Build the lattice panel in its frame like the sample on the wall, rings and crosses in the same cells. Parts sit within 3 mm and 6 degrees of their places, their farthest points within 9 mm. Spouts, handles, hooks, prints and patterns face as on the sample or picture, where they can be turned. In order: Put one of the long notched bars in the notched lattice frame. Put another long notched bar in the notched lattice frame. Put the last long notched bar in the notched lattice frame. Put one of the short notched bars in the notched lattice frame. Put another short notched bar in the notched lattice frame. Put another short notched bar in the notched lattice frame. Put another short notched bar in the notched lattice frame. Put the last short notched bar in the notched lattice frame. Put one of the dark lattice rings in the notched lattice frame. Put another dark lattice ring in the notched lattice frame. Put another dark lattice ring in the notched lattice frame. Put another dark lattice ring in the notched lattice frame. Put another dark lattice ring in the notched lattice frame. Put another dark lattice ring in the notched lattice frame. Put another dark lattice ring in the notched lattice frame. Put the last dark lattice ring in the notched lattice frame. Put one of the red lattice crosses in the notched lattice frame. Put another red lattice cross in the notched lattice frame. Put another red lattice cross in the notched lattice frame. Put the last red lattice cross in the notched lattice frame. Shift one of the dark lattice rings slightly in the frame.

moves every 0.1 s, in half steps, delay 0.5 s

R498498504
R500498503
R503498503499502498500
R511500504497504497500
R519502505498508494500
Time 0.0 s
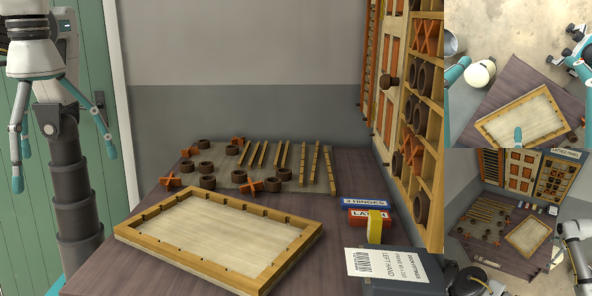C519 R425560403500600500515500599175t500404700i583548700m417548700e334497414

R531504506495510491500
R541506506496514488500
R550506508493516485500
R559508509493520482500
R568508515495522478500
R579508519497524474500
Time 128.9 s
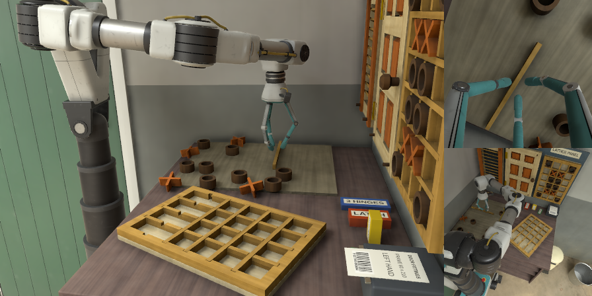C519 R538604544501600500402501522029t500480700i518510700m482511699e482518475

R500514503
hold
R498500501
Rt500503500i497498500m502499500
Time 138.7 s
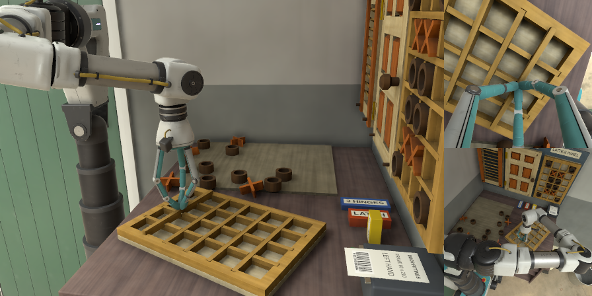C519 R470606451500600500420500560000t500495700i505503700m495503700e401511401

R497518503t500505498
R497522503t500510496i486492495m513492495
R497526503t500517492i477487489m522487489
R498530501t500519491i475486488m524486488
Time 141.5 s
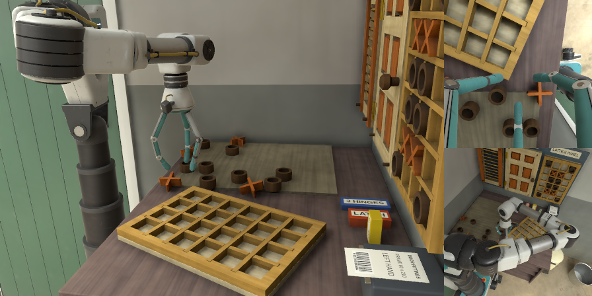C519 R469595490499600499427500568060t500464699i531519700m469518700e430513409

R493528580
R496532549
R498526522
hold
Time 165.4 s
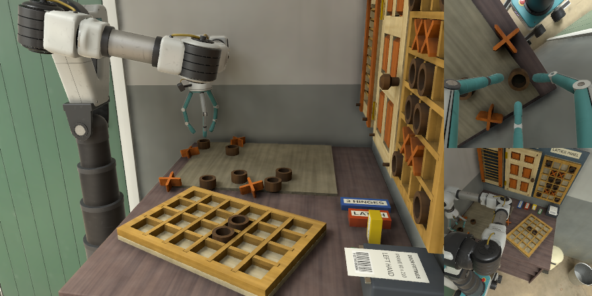C519 R478601582500600500480500598058t500465700i531518699m469518700e483529493

R497534505
R498536504
R500532503
R500526503
R497516503
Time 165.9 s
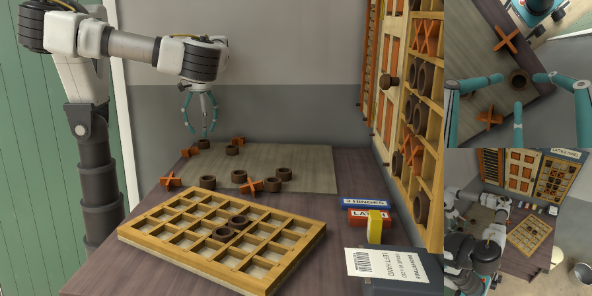C519 R478601581500600500480500598058t500465700i531518699m469518700e483530493

hold
hold
Rt500503500i498499501m503498500
Rt500509500i494496501m508495500
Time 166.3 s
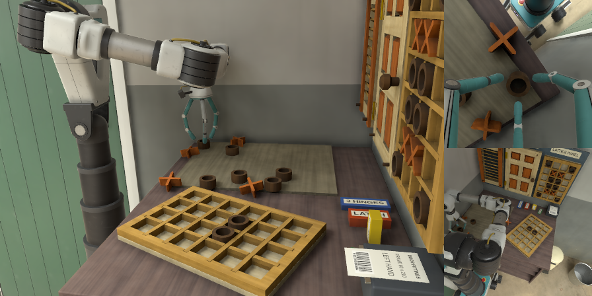C519 R478608582500600499481501598058t500465700i531518699m469518700e482533494

Rt500506500i495497500m505497500
Rt500505499i494496499m507496499
Rt500502500i498499500m502499500
Rt500504500i496497500m504498500
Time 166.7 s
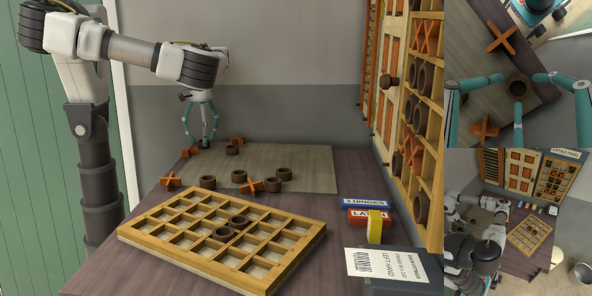C519 R478610582500600500481500598058t500465700i531518699m469518700e482534494

Rt500502499i497498499m503498499
Rt500506498i492495497m509495497
Rt500510497i487493496m514492495
Ri486493496
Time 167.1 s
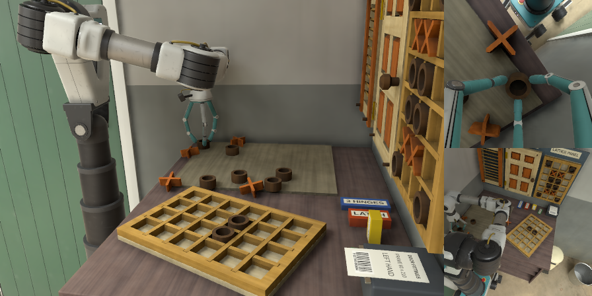C519 R478610582500600500481500598043t500472699i525514699m476514699e482534493

R500496503m513492496
R500482503
R498462501e507476497
R498434494e511460491
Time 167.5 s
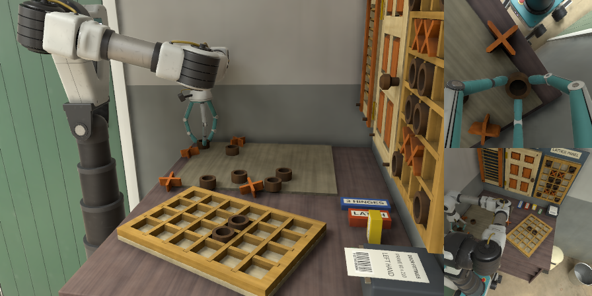C519 R478610582500600500481500598041t500473699i524514699m477513699e482534493

R498414481
R500412452
R502426419
R504450389
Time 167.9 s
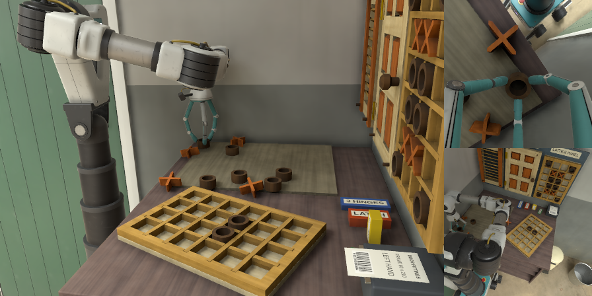C519 R478608582500600499481500598040t500474699i523513699m478513699e482534494

R504472377
R504488371
R501496371500498500500
R501498371
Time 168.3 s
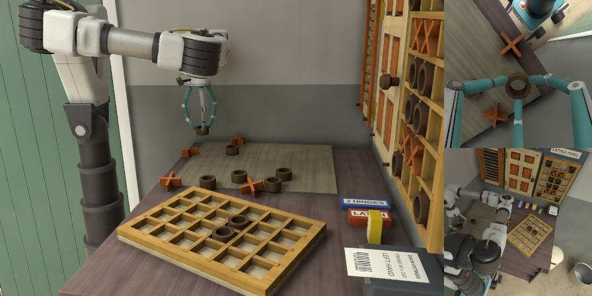C519 R478596578500600500481500598040t500474699i523513699m478513699e484526490

R503498372
R503498372
R504498374498498501500
R503500372
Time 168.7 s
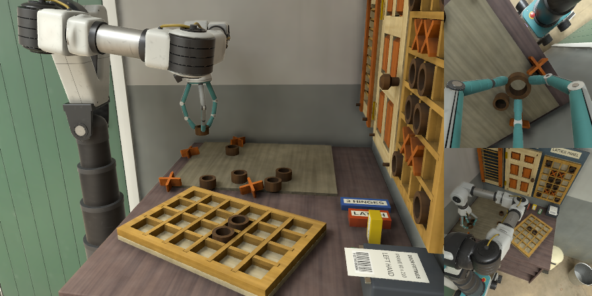C519 R479589554500600500481500598040t500474699i523513699m478513699e480522469

R504498371
R504498371e399480396
R503498372e394476403
R503498372
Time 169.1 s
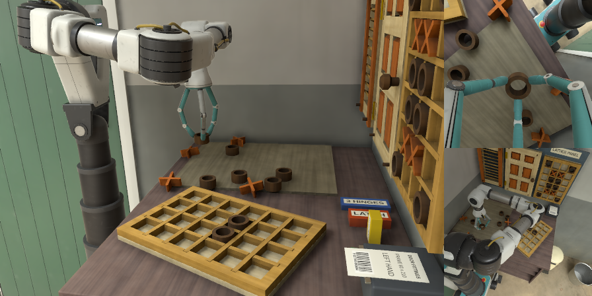C519 R480589531500600501480499598040t500474699i523513699m478513699e470521445

R503498372498498501500
R504498371
R504498371
R504498371
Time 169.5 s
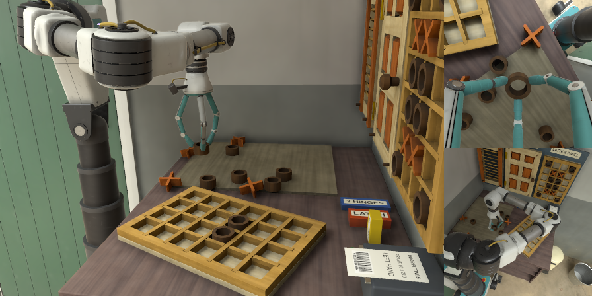C519 R481590507500600501479499598040t500474699i523513699m478513699e454519425

R503498372
R503498372
R503498372499498498500
R504502374e420480480
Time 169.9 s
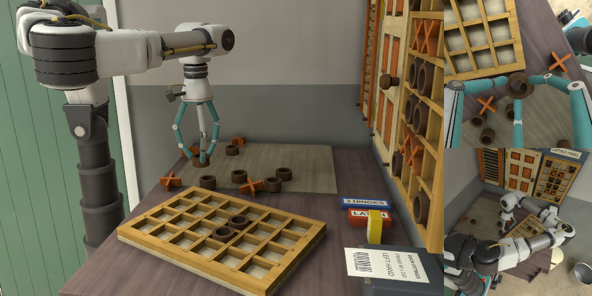C519 R482590483499600501478499598040t500474699i523513699m478513699e434516412

R504512377
R504532389
R503550411
R501554443
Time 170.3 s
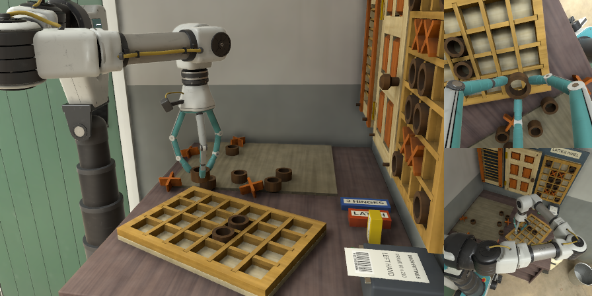C519 R482590460499600501478499598040t500474699i523513699m478513699e416514404

R500546474
R498530494
hold
hold
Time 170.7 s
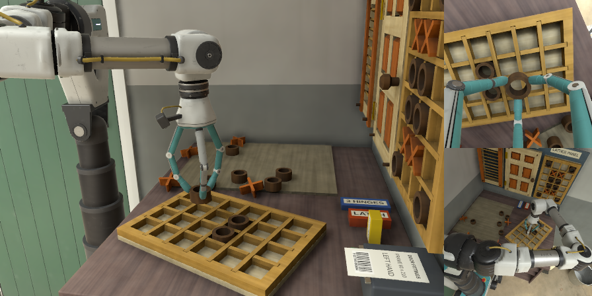C519 R483594438500600501477499597040t500474699i523513699m478513699e404511401

hold
hold
hold
R498496504
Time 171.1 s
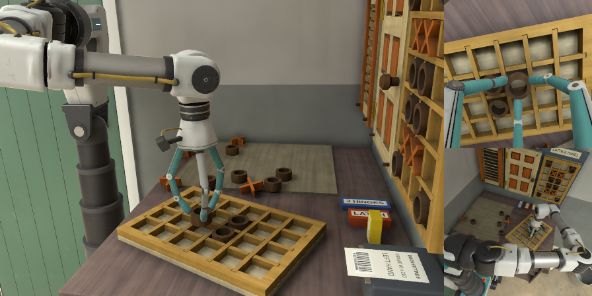C519 R484602432500600501477499597040t500474699i523513699m478513699e402513401

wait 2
R500498503
R500502503501500502500
R500506503
R500510503
R500510503
R497510503
R497510503
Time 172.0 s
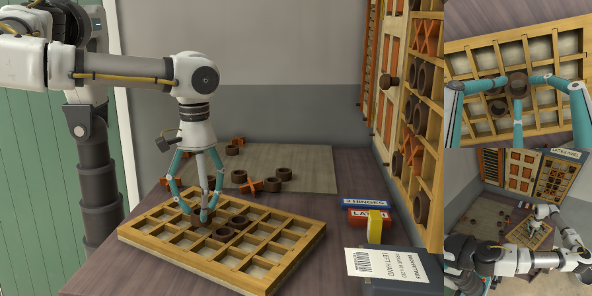C519 R483602433500600500477500597040t500474699i523513699m478513699e402513401

R497510503
R500510503
R500512503
R500512503
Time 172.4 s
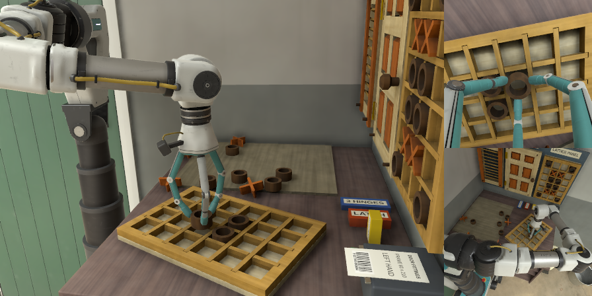C519 R484604433499600501477499597040t500474699i523513699m478513699e403514401

R497512503
R497510503
R498510504
R500510503
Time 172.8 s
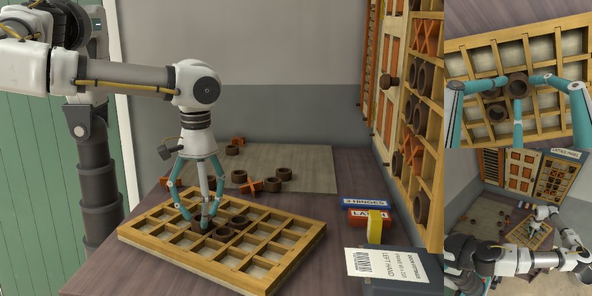C519 R484606433499600501477499597040t500474699i523513699m478513699e403514401

R500512503
R498496501
R498496501
hold
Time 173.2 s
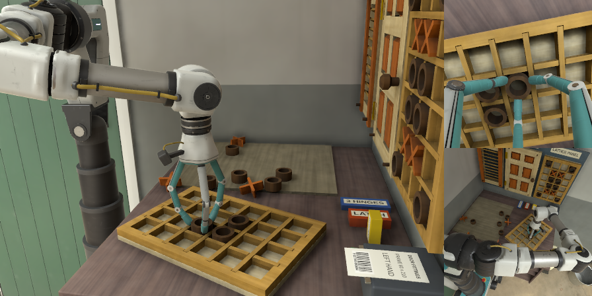C519 R483608433499600501477499597040t500474699i523513699m478513699e403515401

hold
hold
hold
Rt500505499i493496499m506496499
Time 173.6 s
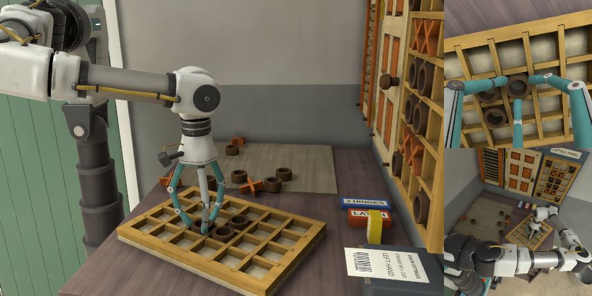C519 R484609433499600501477499597040t500474699i523513699m478512699e403515401

Rt500499500i500500501m500500501
Ri501500500m499500500
Rt500498500i501501500m499501500
Ri501501499m498501499
Rt500499500
R498494504t500498500i502501500m498501500
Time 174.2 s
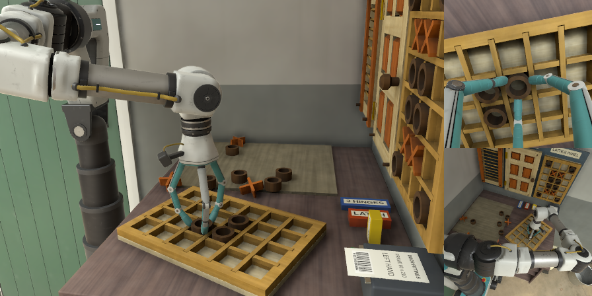C519 R483609433499600501477499597040t500474699i523514699m478513699e403515401

R498484504i501501500
R498476501499500498500m498501500
R498472501t500499500i501500500m498501500
R498478501i501500500
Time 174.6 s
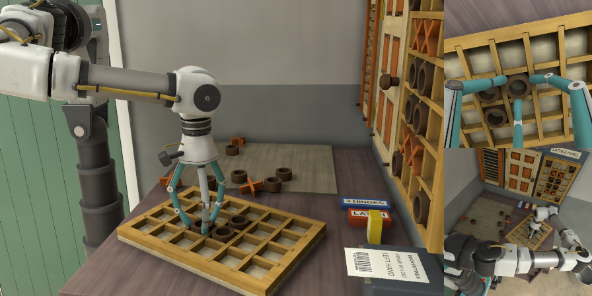C519 R484609433499600501477499597044t500471699i525514699m476514699e403515401

R498486501497500500500
Rt500499501
Ri501501501m499500501
hold
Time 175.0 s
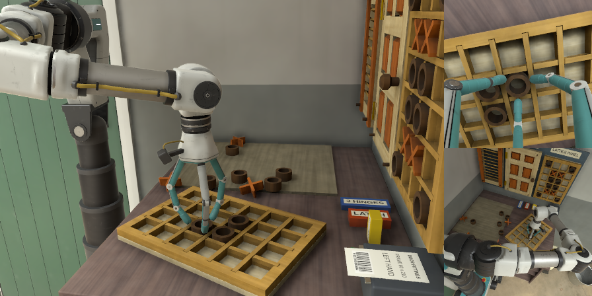C519 R483607433499600501477499597048t500470699i526515699m474515699e403514401

hold
Rt500506500i495497500m505498500
Rt500512500i490494500m510495500
Rt500504499i495497499m505497499
